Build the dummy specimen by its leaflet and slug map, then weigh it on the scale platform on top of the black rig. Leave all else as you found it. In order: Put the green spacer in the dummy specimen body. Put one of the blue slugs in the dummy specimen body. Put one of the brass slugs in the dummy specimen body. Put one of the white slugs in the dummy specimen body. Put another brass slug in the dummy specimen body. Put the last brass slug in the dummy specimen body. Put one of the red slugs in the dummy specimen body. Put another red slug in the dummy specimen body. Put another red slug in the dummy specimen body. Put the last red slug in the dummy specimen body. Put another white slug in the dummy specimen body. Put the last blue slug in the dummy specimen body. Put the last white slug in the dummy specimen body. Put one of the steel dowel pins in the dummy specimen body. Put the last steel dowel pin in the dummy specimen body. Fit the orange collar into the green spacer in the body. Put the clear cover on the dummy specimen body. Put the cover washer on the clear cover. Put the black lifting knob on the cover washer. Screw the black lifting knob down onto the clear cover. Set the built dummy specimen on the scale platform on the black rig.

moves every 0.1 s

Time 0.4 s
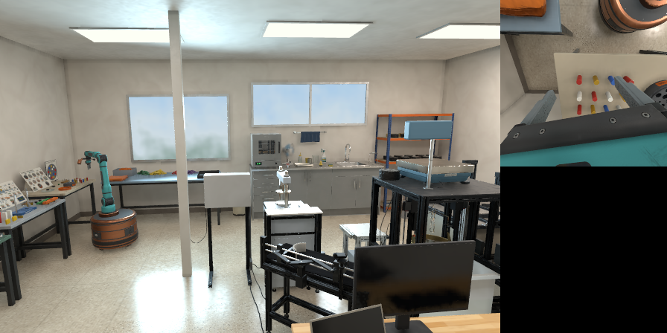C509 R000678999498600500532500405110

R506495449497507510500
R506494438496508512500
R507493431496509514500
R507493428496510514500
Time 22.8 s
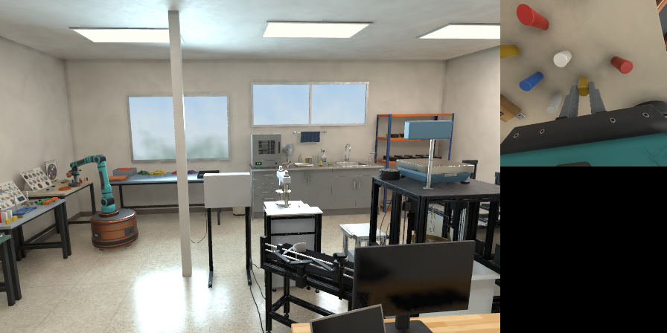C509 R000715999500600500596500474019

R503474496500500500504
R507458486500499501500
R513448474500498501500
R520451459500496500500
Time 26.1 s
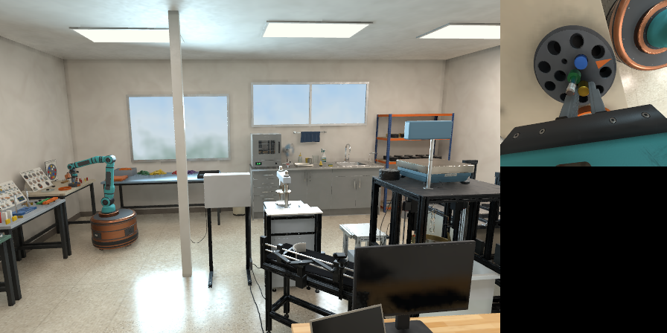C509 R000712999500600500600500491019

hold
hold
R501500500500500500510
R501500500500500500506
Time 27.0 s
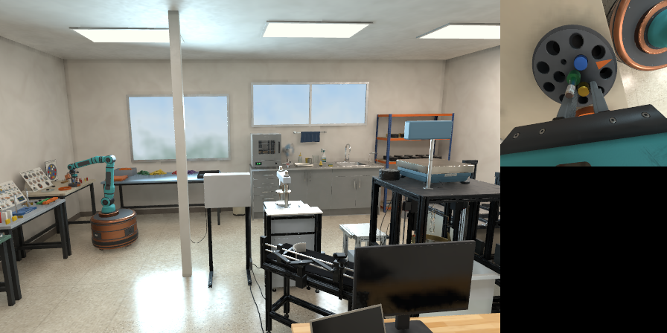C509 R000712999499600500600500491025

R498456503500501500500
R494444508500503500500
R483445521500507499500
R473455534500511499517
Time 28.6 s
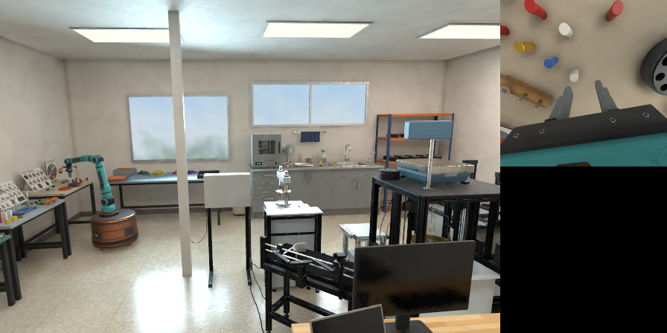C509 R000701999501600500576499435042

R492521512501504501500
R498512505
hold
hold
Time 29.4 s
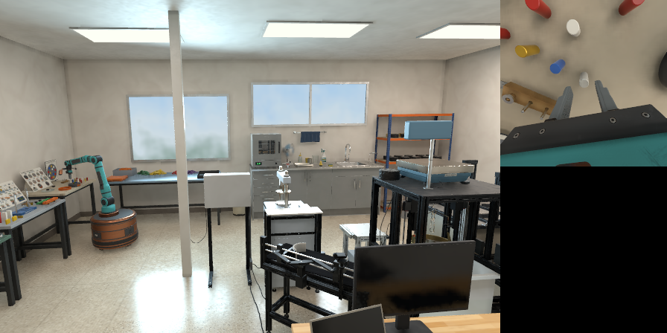C509 R000708999500600500574500432042

R501521499
R501521499
R502515499
hold
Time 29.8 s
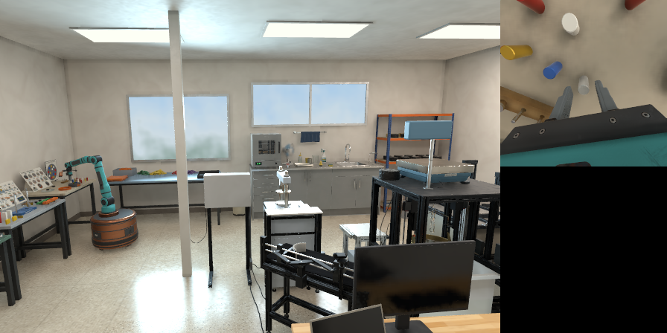C509 R000714999500600500574500432042

hold
R501500500500500500472
hold
hold
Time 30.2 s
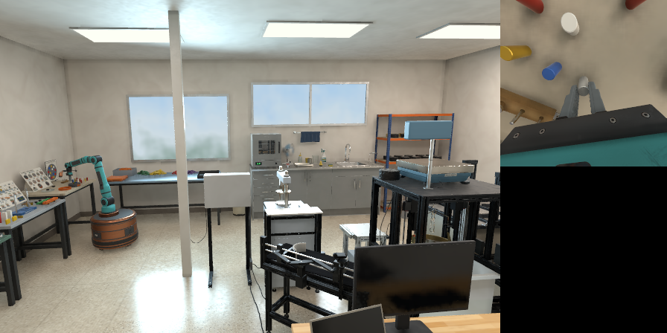C509 R000715999500600500574500432019

hold
R501497499
R502487498500500500494
R505475494500502500500
R515466482500507501500
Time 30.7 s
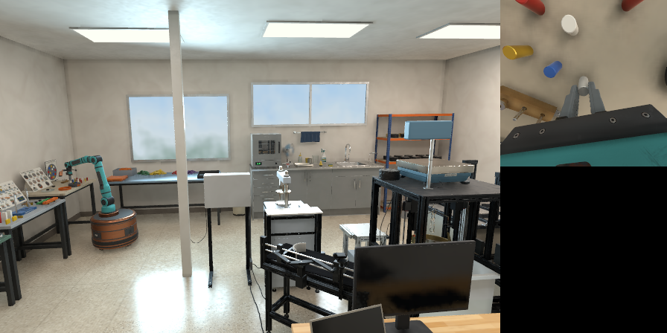C509 R000711999500600500573500432019

R526463468500513501500
R537469455500519500500
R543476447500522500500
R545482443499523500500
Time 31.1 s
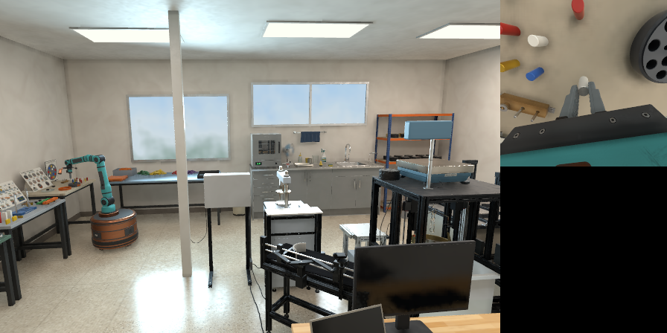C509 R000702999500600501558501419019

R547485441499524500500
R547486441499524500500
R548487441500524500500
R547489442500524500500
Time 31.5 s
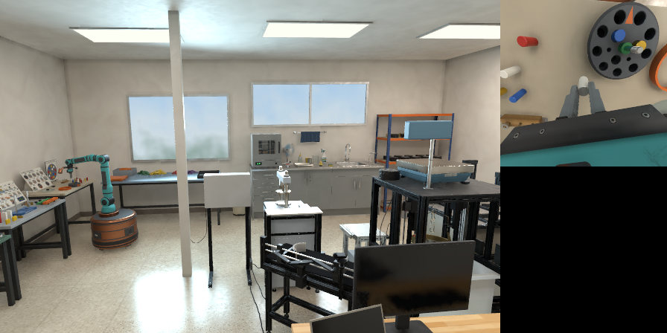C509 R000698999500600501535501406019

R545494444499523500500
R535505457499518500500
R523516472499511500500
R511517486
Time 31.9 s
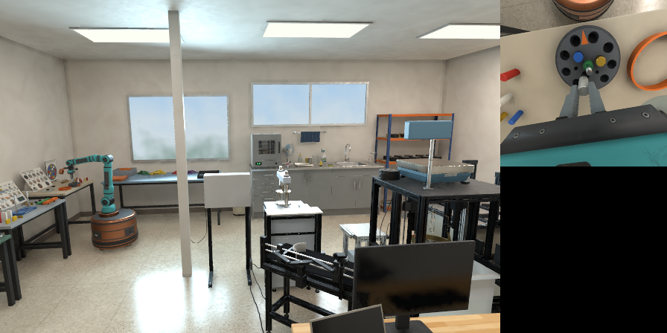C509 R000699999500600500517501402019

hold
R502504498500501500500
hold
hold
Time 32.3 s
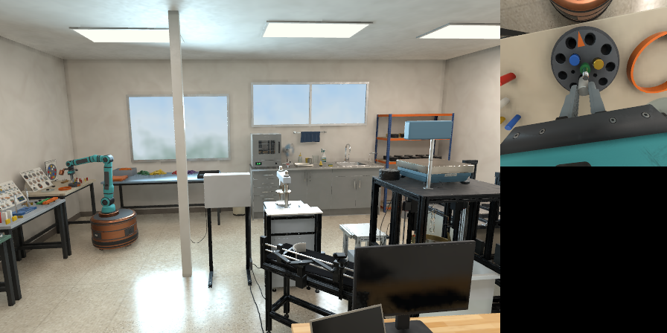C509 R000702999500600500516500401019

hold
R501502500
R501507500
R501513500
R501517500
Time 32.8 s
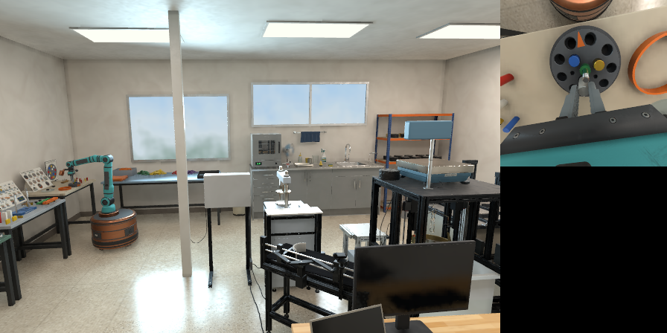C509 R000704999500600500515500401019

R501522500
R501526500
R501519500
hold
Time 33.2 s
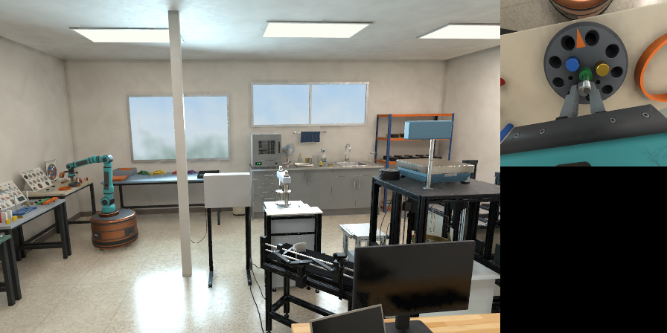C509 R000712999500600500515500401019

hold
hold
R501500500500500500510
R501500500500500500506
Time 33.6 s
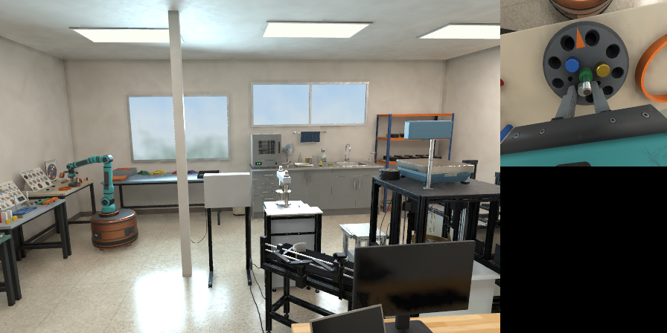C509 R000712999500600500515500401028

hold
hold
R501497500
R501487501
R501474504
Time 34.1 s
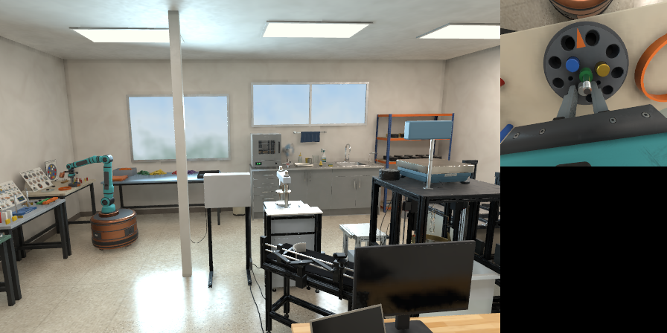C509 R000711999500600500515500401025

R501459515
R501452529500500500517
R500460548
R499474562
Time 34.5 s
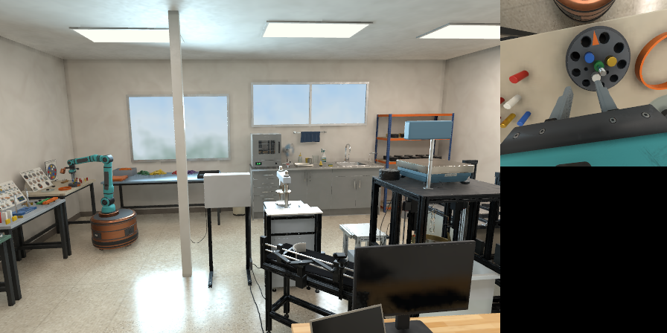C509 R000698999499600500515500401042

R499490571
R499498575
R499502577
R499504577
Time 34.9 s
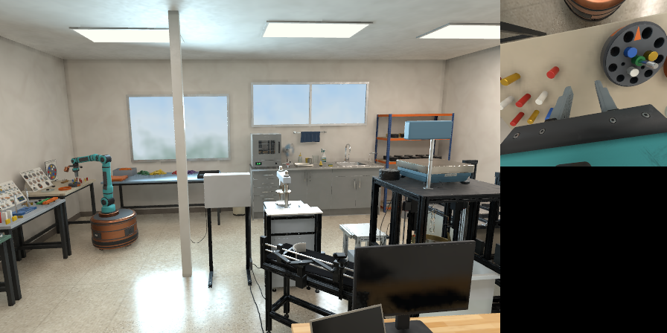C509 R000697999499600499515500401042

R499505578
R500505577
R500504578
R500505577
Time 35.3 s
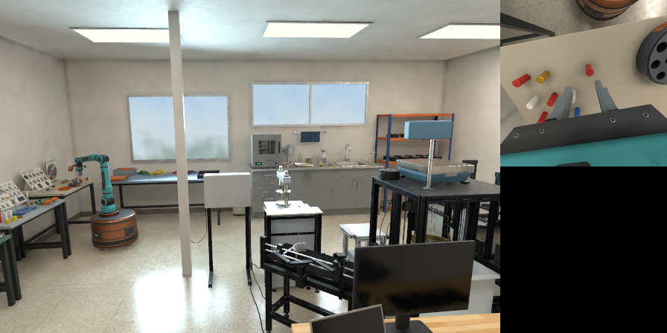C509 R000698999500600499515499401042

R499507576
R500512571
R500519555
R501525536
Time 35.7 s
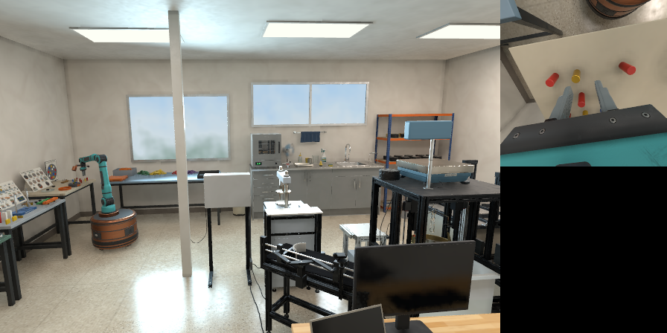C509 R000702999500600499515499401042

R501520517
hold
R501504501
hold
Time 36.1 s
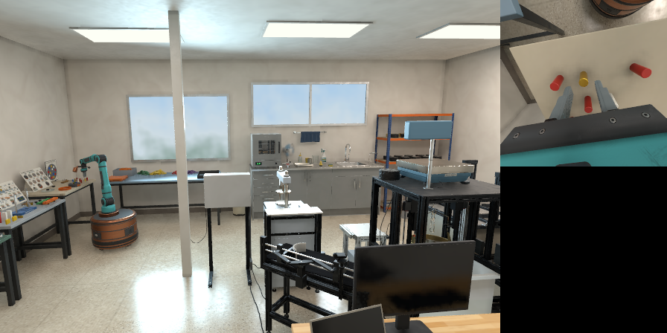C509 R000707999500600500515500401042

hold
hold
R501507500
R501515500
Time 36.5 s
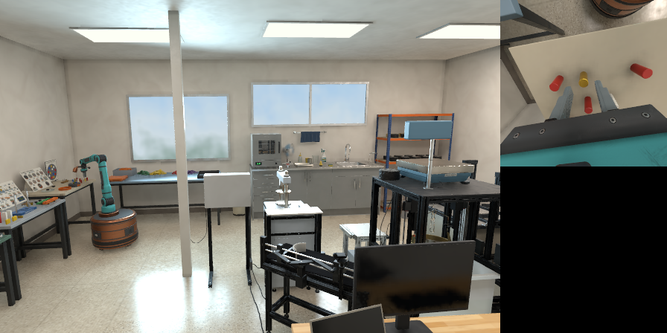C509 R000708999500600500515500401042

R502521500
R501522500
R502515499
hold
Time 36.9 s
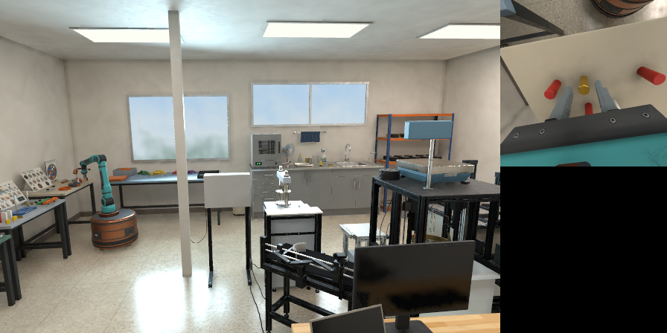C509 R000715999500600500515500401042

hold
R501499499500500500472
hold
hold
